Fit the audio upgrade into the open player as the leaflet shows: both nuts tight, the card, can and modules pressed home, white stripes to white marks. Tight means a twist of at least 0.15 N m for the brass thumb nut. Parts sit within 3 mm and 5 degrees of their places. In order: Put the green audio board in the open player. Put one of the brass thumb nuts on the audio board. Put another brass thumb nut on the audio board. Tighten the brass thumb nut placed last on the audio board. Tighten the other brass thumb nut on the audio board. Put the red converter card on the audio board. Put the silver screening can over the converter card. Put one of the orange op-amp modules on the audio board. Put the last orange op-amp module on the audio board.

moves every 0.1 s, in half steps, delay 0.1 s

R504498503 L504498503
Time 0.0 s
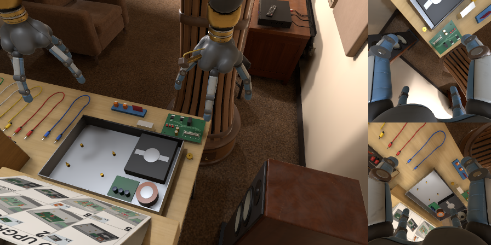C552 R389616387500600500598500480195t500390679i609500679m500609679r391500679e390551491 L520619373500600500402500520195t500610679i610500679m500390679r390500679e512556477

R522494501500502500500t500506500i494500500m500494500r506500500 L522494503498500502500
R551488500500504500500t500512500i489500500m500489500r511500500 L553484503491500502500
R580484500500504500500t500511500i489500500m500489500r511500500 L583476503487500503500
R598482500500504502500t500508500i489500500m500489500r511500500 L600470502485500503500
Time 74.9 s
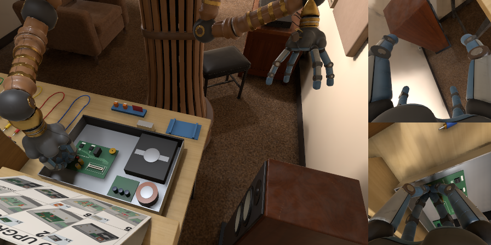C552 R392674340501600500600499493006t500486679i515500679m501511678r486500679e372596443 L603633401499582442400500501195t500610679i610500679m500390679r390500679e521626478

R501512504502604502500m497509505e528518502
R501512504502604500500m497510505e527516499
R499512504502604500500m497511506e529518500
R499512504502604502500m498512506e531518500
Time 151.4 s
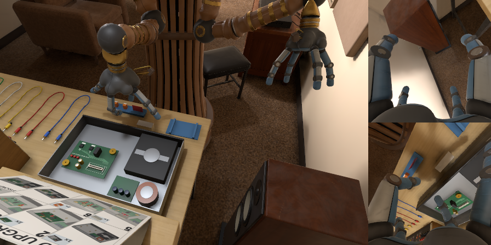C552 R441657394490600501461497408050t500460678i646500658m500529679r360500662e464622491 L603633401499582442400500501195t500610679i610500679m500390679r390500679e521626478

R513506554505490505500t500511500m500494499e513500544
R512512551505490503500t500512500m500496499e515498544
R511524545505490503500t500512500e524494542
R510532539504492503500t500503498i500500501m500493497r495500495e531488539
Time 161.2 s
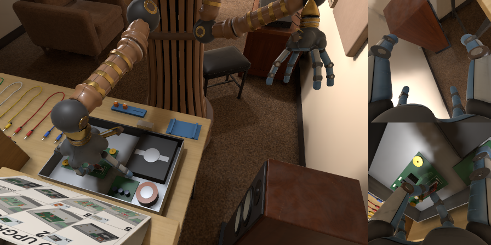C552 R420672337486599508474504403011t500484679i639500664m500515679r367500668e464588429 L603633401499582442400500501195t500610679i610500679m500390679r390500679e521626478

Ri505500496m500501500r488500491
Ri505500496r492500493
Ri503500497
Rr497500497
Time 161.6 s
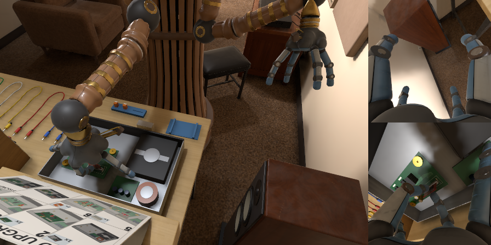C552 R420672337486599508474504403012t500484679i644500659m500516679r357500661e464588429 L603633401499582442400500501195t500610679i610500679m500390679r390500679e521626478

R499494504r495500496
R501470506i501500499
R506446511500496500500t500497500m500503500r498500498e522486503
R517438524500480500500t500492500m500508500e537496520
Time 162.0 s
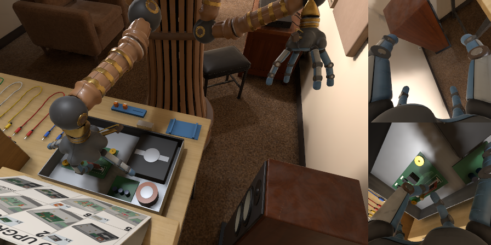C552 R420666338486599507476504403013t500484679i646500658m500516679r354500657e467587430 L603633401499582442400500501195t500610679i610500679m500390679r390500679e521626478

R529444539500464500500t500487500m500513500
R536460552498454500500t500484500m500517500
R541478560498448500500t500483500m500518501
R544492564500446500500t500483500m500519501
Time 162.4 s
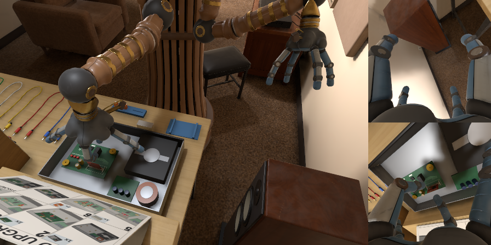C552 R428657347485599500508501400049t500465679i646500658m500533679r354500658e476595445 L604633401499582442400500501195t500610679i610500679m500390679r390500679e521626478

R544500564500446500500t500487500m500514500e518548579
R544502564500448500500
R546502565500448500500m500504500
R546502565500446500500
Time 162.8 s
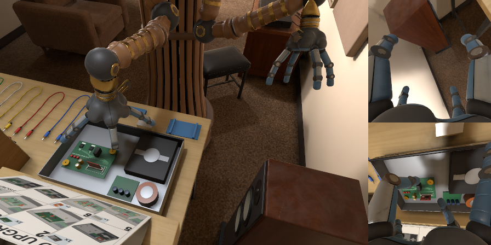C552 R438657360485599492547500412075t500453679i646500658m500547679r354500658e478606464 L603633401499582443400500501195t500610679i610500679m500390679r390500679e521626478

R544504564500446502500
R544504564500448502500e473544580
R544504564500448500500e466540577
R544508564500446500500e452542574
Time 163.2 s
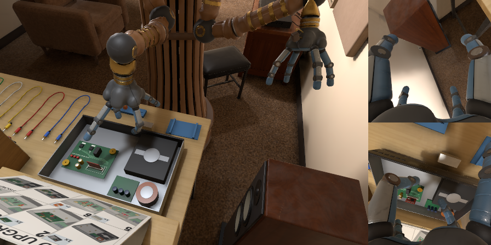C552 R449657374488598485578500437076t500452679i646500658m500548679r354500658e471617484 L603633401499582442400500501195t500610679i610500679m500390679r390500679e521626478

R540516562500448500500
R536534554500452500500
R527548545500460500500
R517556528500474500500e436524534
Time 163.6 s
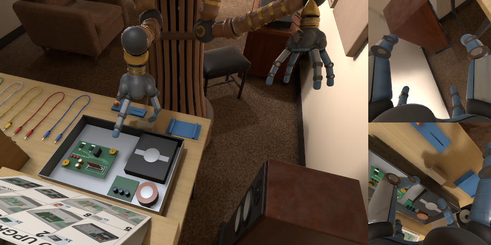C552 R457664385493598479595500469076t500452679i646500658m500548679r354500658e454627498 L603633401499582442400500501195t500610679i610500679m500390679r390500679e521626478

R507554516
R502536509
hold
hold
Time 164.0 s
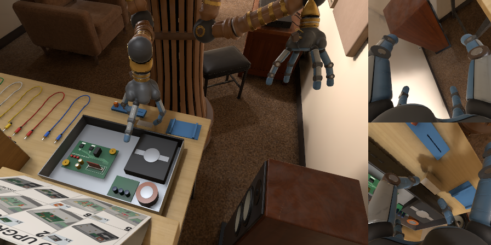C552 R458671386494598479596500473076t500452679i646500658m500548679r354500658e448629501 L603633401499582443400500501195t500610679i610500679m500390679r390500679e521626478

hold
hold
R497510504
R499520504
R500524502
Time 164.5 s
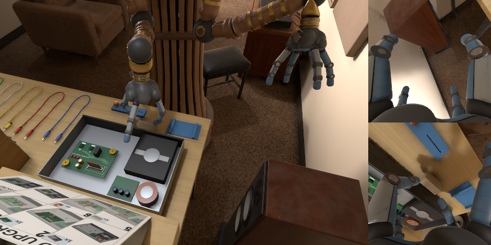C552 R458673387494598480596500473076t500452679i646500658m500548679r354500658e447629501 L603633401499582442400500501195t500610679i610500679m500390679r390500679e521626478

R500524502
R497520504
R497516504
hold
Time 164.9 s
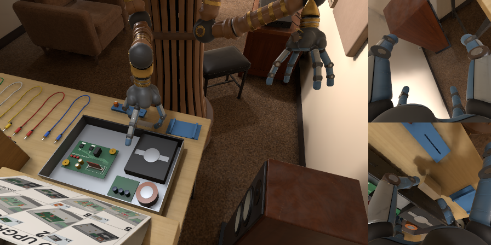C552 R458678387494598480596500473076t500452679i646500658m500548679r354500658e444630502 L603633401499582442400500501195t500610679i610500679m500390679r390500679e521626478

hold
hold
Rt500505500m500495500
hold
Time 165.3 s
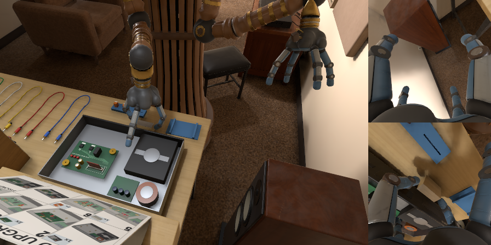C552 R458678387494598480596500473074t500454679i646500658m500547679r354500658e444630502 L603633401499582442400500501195t500610679i610500679m500390679r390500679e521626478

Rt500505500m500495500
Rt500505500m500495500
Rt500505500m500495500
Rt500501499m500498499
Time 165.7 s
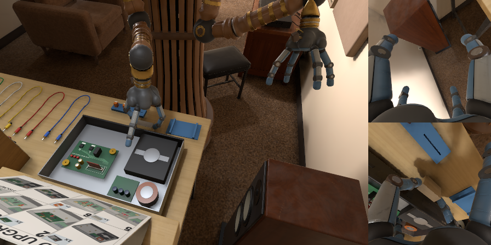C552 R458678387494598480596500473063t500459679i646500658m500542679r354500658e444630502 L603633401499582442400500501195t500610679i610500679m500390679r390500679e521626478

Rt500511495i497500503m500483493r503500503
Rt500522489i492500506m500467484r507500506
Rt500530485m500458477r508500506
Ri492500506r508500506
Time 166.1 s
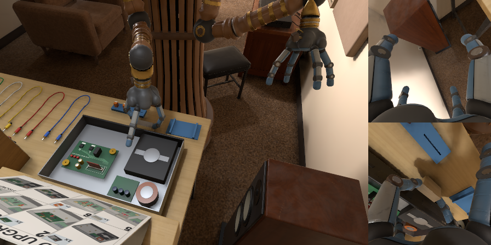C552 R458678387494598480596500473059t500461678i639500663m500540678r361500663e444630502 L603633401499582442400500501195t500610679i610500679m500390679r390500679e521626478

Ri492500506r508500506
R500492502t500528486i492500505r508500505
R503478507500506498500i492500505r508500505e525494499
R508462512500514498500i492500505r508500505e538490502
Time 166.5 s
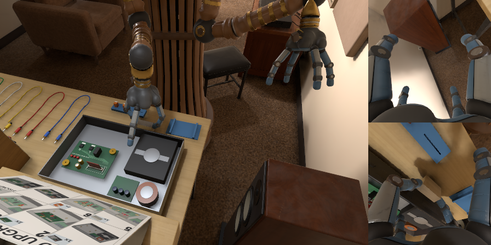C552 R459676387494598480596500471059t500461678i629500669m500540678r371500670e446629502 L603633401499582442400500501195t500610679i610500679m500390679r390500679e521626478

R516464520500526500500i492500505r508500505e548488506
R527480528500540502500i491500505r509500505
R531504529500542500500i492500504
R520524521500530500500
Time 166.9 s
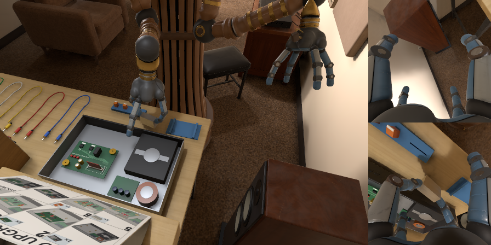C552 R464672392490598482585499448059t500461678i619500675m500540678r380500675e456627505 L603633401499582442400500501195t500610679i610500679m500390679r390500679e521626478

R509530514502516502500i496500502r503500501
R503520507
R500510502500502500500m500459477r503500501
R498506502
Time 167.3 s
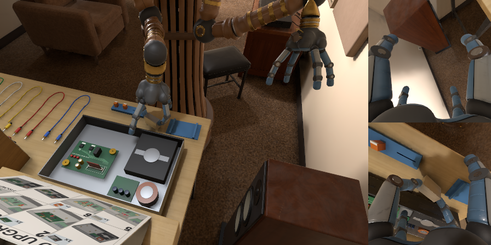C552 R465677393487598483581500441059t500461678i616500677m500540678r384500677e457626506 L603633401499582442400500501195t500610679i610500679m500390679r390500679e521626478

hold
R497500504
hold
hold
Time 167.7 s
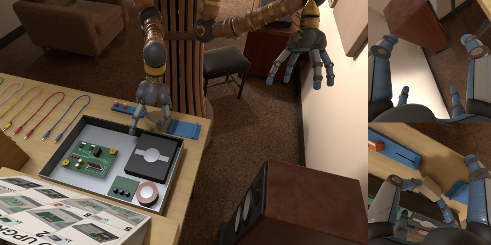C552 R465678393488598483581500441059t500461678i615500677m500540678r384500677e457626507 L603633401499582442400500501195t500610679i610500679m500390679r390500679e521626478

hold
R500502502
R500504502
hold
R498502502
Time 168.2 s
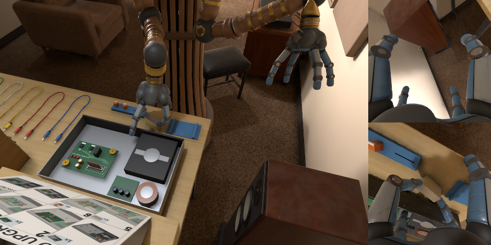C552 R465679393488598483581500441059t500461678i615500677m500540678r384500677e457626507 L603633401499582442400500501195t500610679i610500679m500390679r390500679e521626478

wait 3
Rt500515494m500478491
Rt500499500m500499500
Rm500501500
Rt500499500m500501500
Rt500499500m500501500
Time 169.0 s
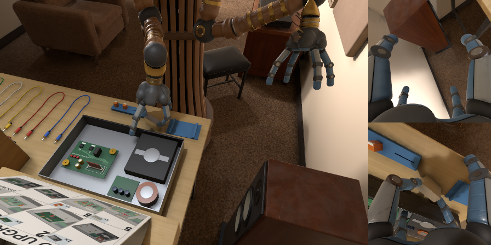C552 R465679393488598483581500441064t500458678i615500677m500542679r384500677e457626507 L603633401499582442400500501195t500610679i610500679m500390679r390500679e521626478

Rt500498500m500502500
Rt500494500i513500493m500505500r487500494
Ri517500491m500505500r480500489
Ri517500490r481500489
Ri516500489r486500490
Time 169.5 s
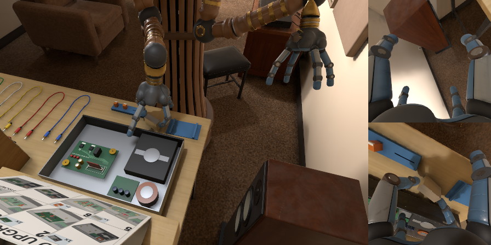C552 R465679393488598483581500441075t500453678i631500669m500547679r366500668e456626507 L603633401499582442400500501195t500610679i610500679m500390679r390500679e521626478

Ri514500490r489500491
Ri510500492r495500496
Rr495500496
Ri502500498r495500496
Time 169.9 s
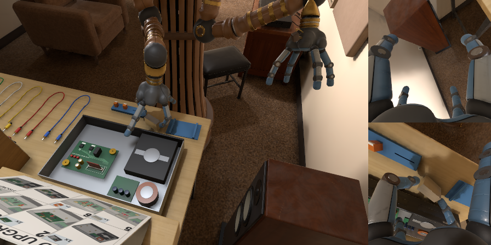C552 R465679393488598483581500441076t500453678i643500660m500548679r358500661e456626507 L603633401499582442400500501195t500610679i610500679m500390679r390500679e521626478

Ri503500497r496500496
R497488504498504498500
R497468504498510498500i504500496
R500462502498522498500t500504501i503500497m500495500e540486494
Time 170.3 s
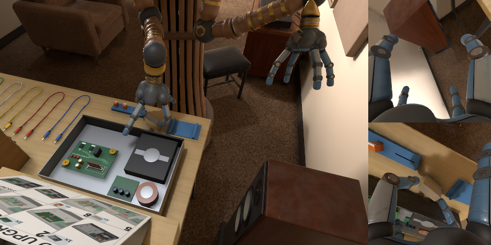C552 R465676393488598483579499439076t500453678i643500660m500548679r354500658e458626507 L603633401499582442400500501195t500610679i610500679m500390679r390500679e521626478

R500474502499538496500t500510501m500489500e557478493
R500486502497550493500t500511500m500488500e560474494
R498490502497552493500t500513500m500488500e559474492
R498488502497552493500t500503499m500496499r501500501
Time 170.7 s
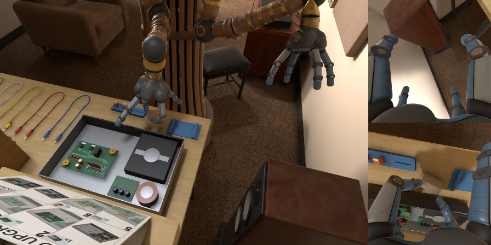C552 R465672393487598486554495416051t500465679i642500661m500536679r354500657e470621506 L604633401499582442400500501195t500610679i610500679m500390679r390500679e521626478

R498488502499554494500t500512495i501500499m500483493r505500504
R498488502499554494500t500504500i504500497m500496500r500500501
R498488500499552494500t500502502
R500488502500552492500t500499501m500500501
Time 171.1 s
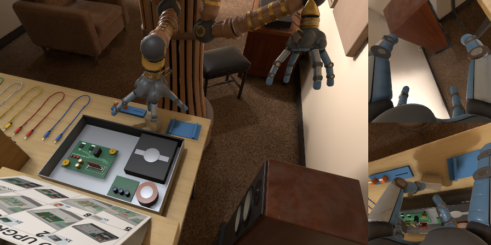C552 R465669393488599491515493401037t500472678i644500659m500528678r355500658e482614503 L603633401499582442400500501195t500610679i610500679m500390679r390500679e521626478

R498490502500552490500t500513494i498500502m500481491r505500504
R496490501502552490500t500500501i501500499m500500501r499500499e550462474
R498492500502552490500t500496502e541466472
R498498500502552490500e524478474
